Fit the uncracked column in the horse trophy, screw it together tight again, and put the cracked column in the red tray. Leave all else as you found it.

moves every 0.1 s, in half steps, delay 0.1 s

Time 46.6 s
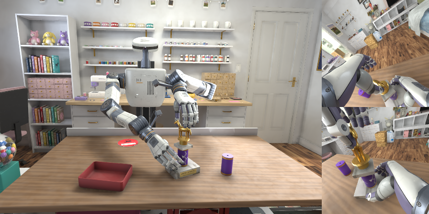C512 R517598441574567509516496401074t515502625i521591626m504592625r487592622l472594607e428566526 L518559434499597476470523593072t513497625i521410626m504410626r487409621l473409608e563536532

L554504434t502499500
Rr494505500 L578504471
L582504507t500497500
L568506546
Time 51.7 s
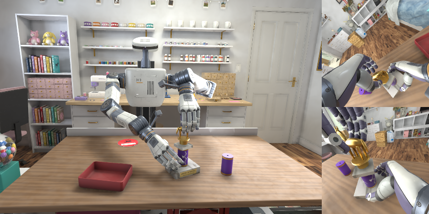C512 R517598441574567509516496401074t515502625i521591626m504592625r487592622l472594607e428566527 L522564440500600499494501600034t515479624i521426625m504433626r488432621l472410609e565534532

Lt500496500i500504500m500505500r500505500
Lt500496500i500504500m500505500r500505500
Lt500496500i500504500m499505500r500505500
Lt500496500i500504500m499505500r500505500
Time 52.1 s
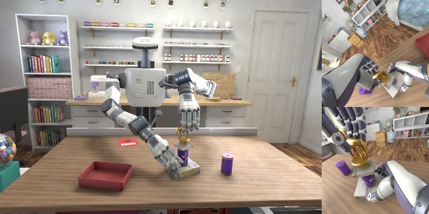C512 R517598441574567509516496401074t515502625i521591626m504592625r487592622l472594607e428566527 L522564440500600499494501600024t515474624i521431625m504439626r488438621l472410609e565534532

Lt500496500i500504500m500501500r500505500
Lt500496500i500504500r500505500
Lt500496500i500504500r500505500
Lt500501500i500504500r500505500
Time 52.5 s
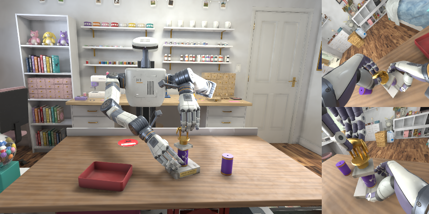C512 R517598441574567509516496401074t515502625i521591626m504592625r488592621l472594607e428566527 L522564440500600499494501600018t515470625i521436625m504440626r488443622l472410609e565534532

Li500504500r500505500
Li500505500
Li500505500
Li500505500
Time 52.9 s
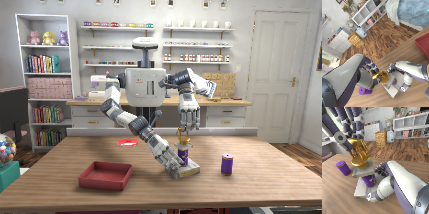C512 R517598441574567509516496401074t515502625i521591626m504592625r488592621l472594607e428566527 L522564440500600499494501600016t515472625i521440625m504440626r488449622l472410609e565534532

Lt500496499i500501499m500502499r500497500
Lt501489497i499504498m500504498
Lt501484496i499507497m500505498
Lt501484495i499508497m500505498r500499500
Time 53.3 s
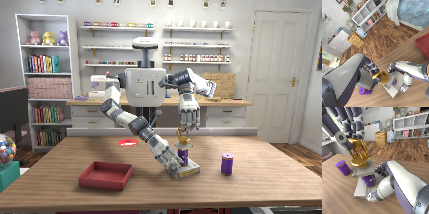C512 R517598441574567509516496401074t515502625i521591626m504592625r488592621l472594607e428566527 L522564440500600500494500600013t515469624i521441625m504441625r488447622l472410609e565534532

Li500509497
Lt501485495m500506498
Li500510497
Lt501484495l501501500
hold
Li499510496m500506497
Lt501483494l500501500
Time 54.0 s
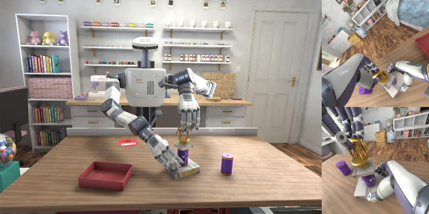C512 R517598441574567509516496401074t515502625i521591626m504592625r488592621l472594607e428566527 L522564440500600499494501600012t515469624i521442625m504441625r488446622l473411609e565534532

Ll500502501
Lt501482494
hold
Lm501506498l500499500
hold
L502502494502494500500
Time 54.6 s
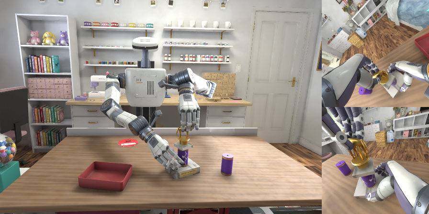C512 R517598441574567509516496401074t515502625i521591626m504592625r488592621l472594607e428566527 L522564440500600499494501600012t515468624i521442625m504441625r488446622l472412610e565534532

L502500494502484500500
L502500494500468500500
L504500496500452502500
L504498496500438502500
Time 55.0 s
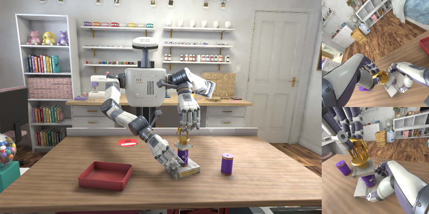C512 R517598441574567509516496401074t515502625i521591626m504592625r488592621l472594607e428566527 L522564440500600500480500598012t515468624i521442625m504441626r488446622l472412610e563534531

L504498494500434500500e454478480
L502498496500434498500
L502498496500434500500
Rr493505501 L500502496502440500500
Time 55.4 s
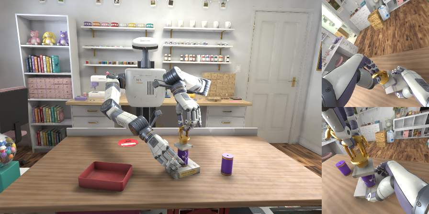C512 R517598441574567509516496401074t515502625i521591626m504592625r488592621l472594607e428566526 L523562440500600499442501581012t515468624i521442625m504441626r488446622l472412610e556531528

L502506494502452500500
L500504496502466500500
L502506496
hold
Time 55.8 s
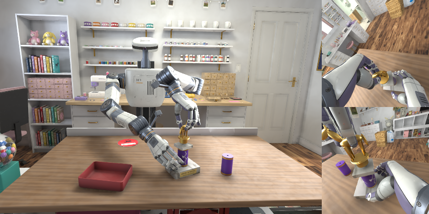C512 R517598441574567509516496401074t515502625i521591626m504592625r488592622l472594607e428566526 L523562440500600500420500560012t515468624i521442625m504441626r488446622l472412610e546529526

L502506494
hold
hold
hold
